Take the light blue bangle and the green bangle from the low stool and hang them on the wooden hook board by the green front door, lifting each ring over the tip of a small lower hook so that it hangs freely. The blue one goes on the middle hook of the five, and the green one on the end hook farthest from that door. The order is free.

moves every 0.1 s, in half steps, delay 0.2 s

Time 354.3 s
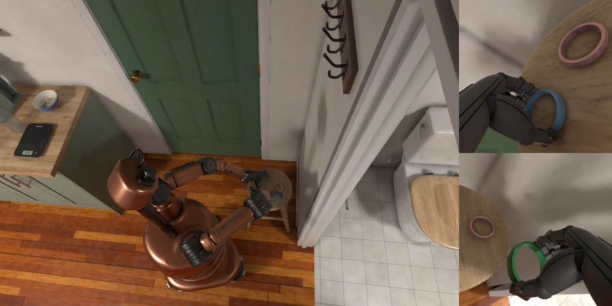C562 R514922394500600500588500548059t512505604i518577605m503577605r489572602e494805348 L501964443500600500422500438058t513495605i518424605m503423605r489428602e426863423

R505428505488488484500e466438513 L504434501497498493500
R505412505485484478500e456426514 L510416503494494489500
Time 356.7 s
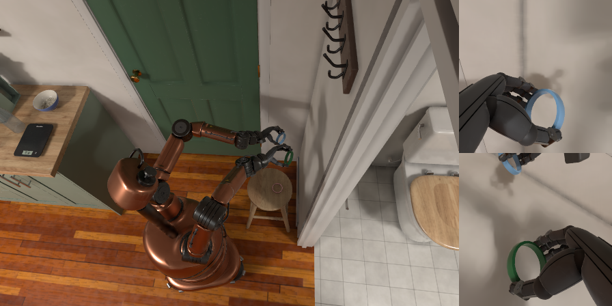C562 R529802400593534484518495598059t513505604i518577605m503577605r490572602e452750320 L526836448580557480468511406058t513495604i518424605m503423605r489429602e406810447

R504466501493494491500 L520396503487488478500
R502484500 L520396505487488478500
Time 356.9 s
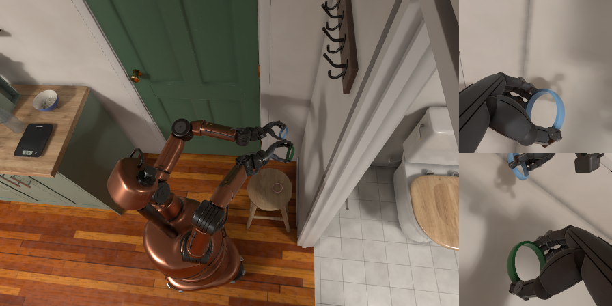C562 R530794401595527488513499599059t513505604i518577605m503577605r490572602e451749317 L529824449585549481473509404058t513495604i518424605m503423605r489429602e407808446

R500494500 L520396503489488478500
L520402503489488478500
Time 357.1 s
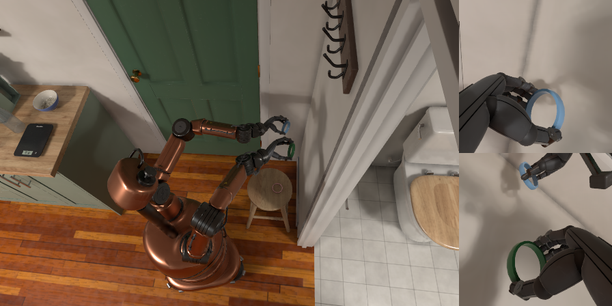C562 R531791401596525489511500599059t513505604i518577605m503577605r490572602e451749317 L531813449590541483478506403058t513495604i518424605m503423605r489429602e410805444

L518414503491490480500
L512440502494492487500
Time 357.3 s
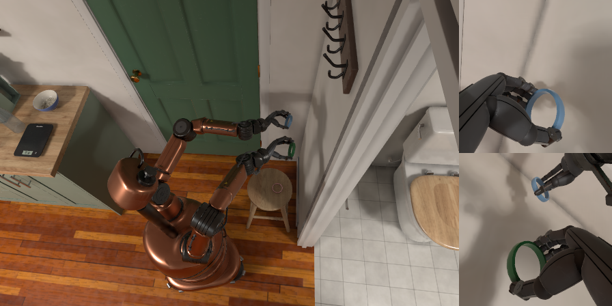C562 R531791401596525489511501599059t513505604i518577605m503577605r490572602e451749317 L534801450593533485483504401058t513495604i518424605m503423605r489429602e413802441

L508460501495494491500
L504480501
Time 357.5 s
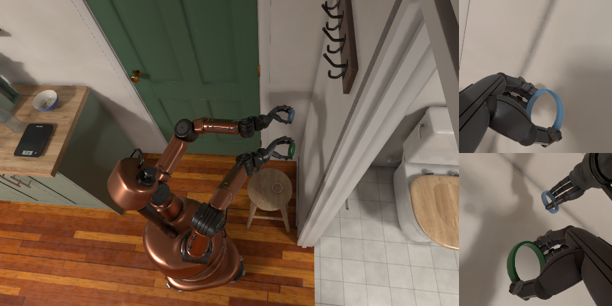C562 R531791401596525489511500599059t513505604i518577605m503577605r490572602e451749317 L536792450596526488487501401058t513495604i518424605m503423605r489429602e415800439

hold
hold
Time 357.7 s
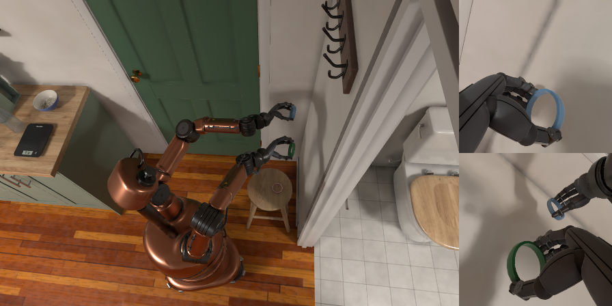C562 R531791401596525489511500599059t513505604i518577605m503577605r490572602e451749317 L537789450597523489489500401058t513495604i518424605m503423605r489429602e416800438

hold
R500496500 L498498500
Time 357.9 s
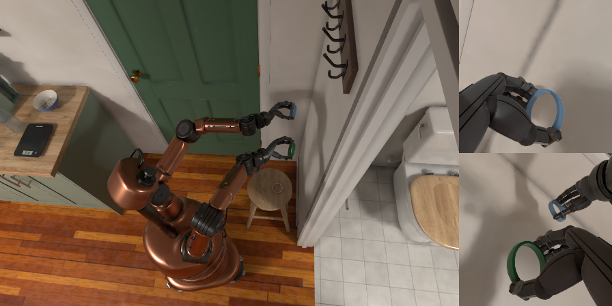C562 R531791401596525489511500599059t513505604i518577605m503577605r490572602e451749317 L537789450597523489489500401058t513495604i518424605m503423605r489429602e416800438

R500490500e496490501 L498490500e500496502
R500480498e496478501 L500480500e502484502
R498470500e500468500 L500470500e500472500
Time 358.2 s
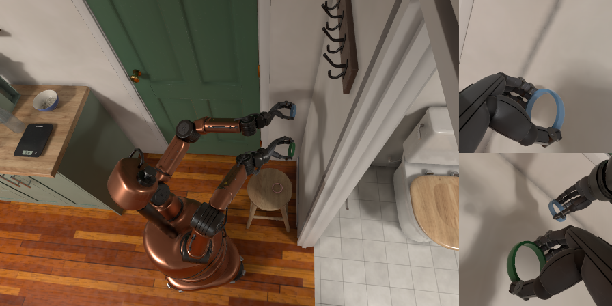C562 R531790401596525489511500599059t513505604i518577605m503577605r490572602e451749317 L537788450597523489489500401058t513495604i518424605m503423605r489429602e416799438

R498462500e500462500 L500462498e500462500
R500454500e498458498 L500454498e500456498
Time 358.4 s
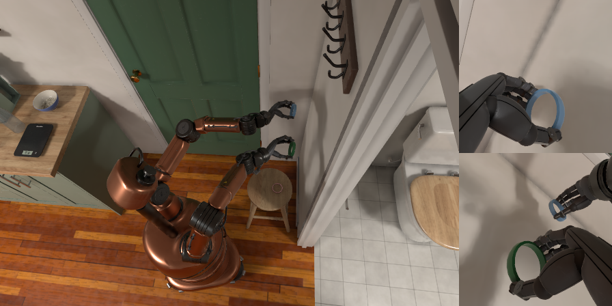C562 R531787401596525489511500599059t513505604i518577605m503577605r490572602e451745317 L537786450597523489489500401058t513495604i518424605m503423605r489429602e416796438

R500446500e499458496 L498446500e501452496
R498452500e499460496 L498452500e500456498
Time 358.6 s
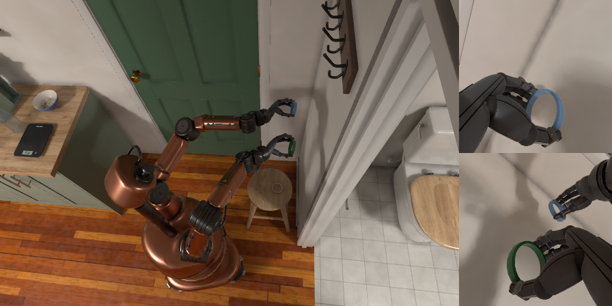C562 R531783401596525489511500599059t513505604i518577605m503577605r490572602e451741317 L537781450597523489489500401058t513495604i518424605m503423605r489429602e416791438

R498458500e498460498 L500456500e500460500
R500458500e500460500 L500460500e500460500
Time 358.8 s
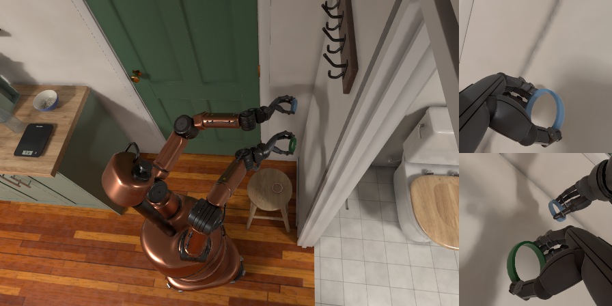C562 R531777401596525489511500599059t513505604i518577605m503577605r490572602e451736316 L537775450597523489489500401058t513495604i518424605m503423605r489429602e416786438

R500460500e500460500 L500462500e500462502
R500460498e500458500 L498460500e500460500
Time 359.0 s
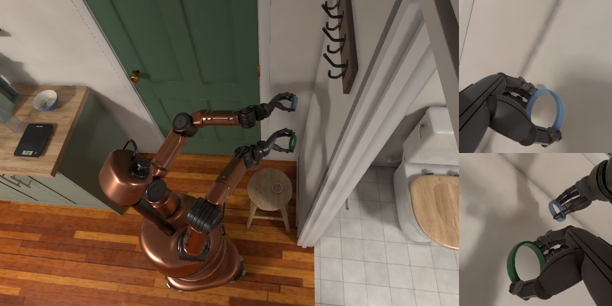C562 R531773401596525489511500599059t513505604i518577605m503577605r490572602e451732316 L537771450597523489489500401058t513495604i518424605m503423605r489429602e416782438

R500458498e500458500 L498456500e500458500
R498458500e500460500 L498458500t498481498i499510500m501508500r501503500e500460500
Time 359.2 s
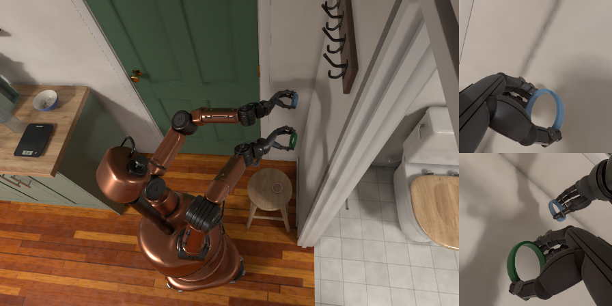C562 R531768401596525489511500599059t513505604i518577605m503577605r490572602e451727316 L537767450597523489489500401058t513495604i518424605m503423605r489429602e416778438

R498460500e500460500 L500460500e500462500
R500458500e500460500 L500460500e500460500
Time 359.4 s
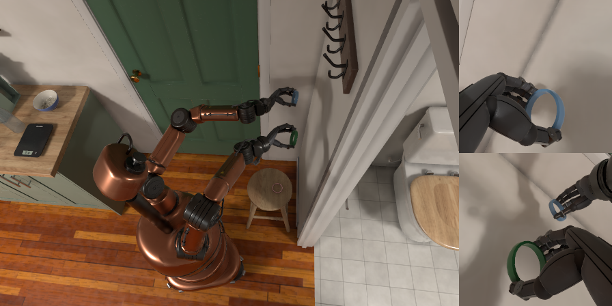C562 R531764401596525489511500599059t513505604i518577605m503577605r490572602e451723316 L536762450597523489489500401058t513495604i517424605m503423605r489429602e416773438

R500460500e500460500 L500460498e500460500
R500460500e500460500 L500458498e500458500
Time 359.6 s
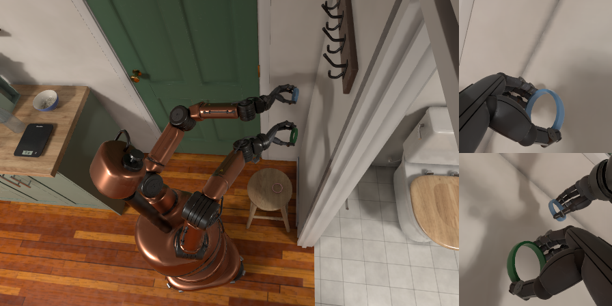C562 R531758401596525489511500599059t513505604i518577605m503577605r490572602e451719316 L537757450597523489489500401058t511495604i517424605m503424605r489429602e416769438

R498458500e500458500 L500458500t501481499m501507500e500458500
R498458500e500458500 L498458500e500458500
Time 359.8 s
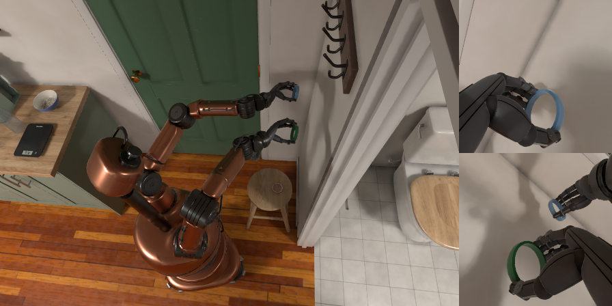C562 R531755401596525489511500599059t513505604i518577605m503577605r490572602e451714316 L537753450597523489489500401058t511495604i517424605m503424605r490429602e416764438

R500460500e500458500 L498458500e500460500
R500458498e500458500 L498458500e500460500
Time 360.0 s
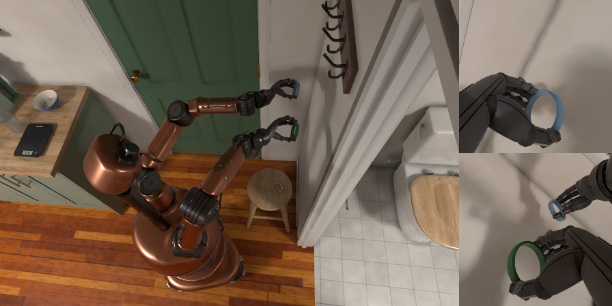C562 R531749401596525489511500599059t513505604i518577605m503577605r490572602e451710316 L537748450597523489489500401059t511495604i517424605m504424605r490429602e416760438

R500458498e500458500 L500458500e500460500
R498458500e500458500 L500458500e500458500
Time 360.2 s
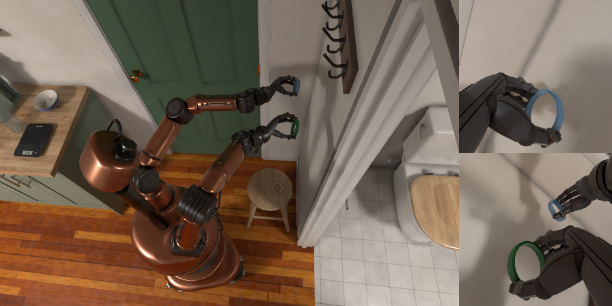C562 R531746401596525489511500599059t513505604i518577605m503577605r490572602e451705316 L537744450597523489489500401059t512495604i517424605m504424605r490429602e416755438

R498458500e500458500 L500456498t502481498e500458500
R500460500e500458500 L498458498e500458500
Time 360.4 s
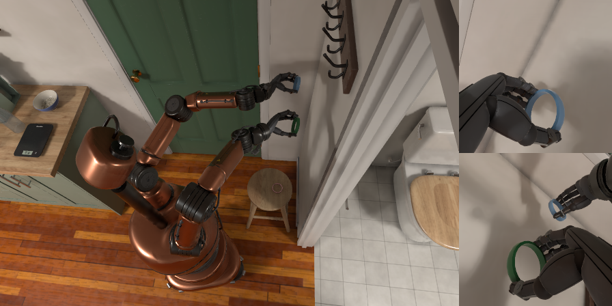C562 R531742401596525489511500599059t513505604i518577605m503577605r490572602e451700316 L537740450597523489489500401059t512495604i517424605m504424605r490429602e416751438

R500466500e502460502 L498466500e500462502
R500476500e502466502 L500476500e499472504
